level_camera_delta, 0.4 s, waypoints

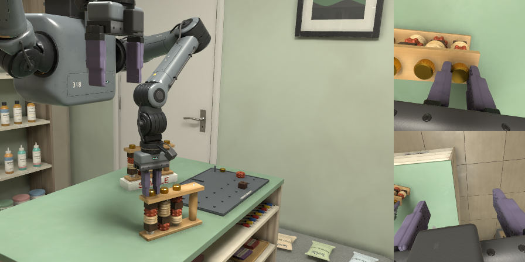R -139 48 674, 0 100 0, -43 0 -90, 94. L -123 412 1084, 0 100 1, -83 0 -56, 25. Base. Camera 563, 1 20 98, 100 -4 0

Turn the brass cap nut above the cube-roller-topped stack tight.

R500500500 L500500499499602500475 B500500500
